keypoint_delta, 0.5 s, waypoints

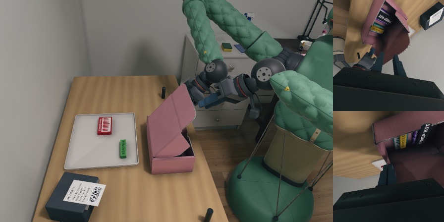R 79 564 755, -64 76 -9, 10 -4 -99, 2. L 159 443 614, -67 71 23, -70 -49 -53, 26. Base. Camera 702, 5 61 79, 100 -8 0

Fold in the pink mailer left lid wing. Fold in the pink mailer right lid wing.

R500500500500500496499501505 L471482502510500538519508507 B500500500
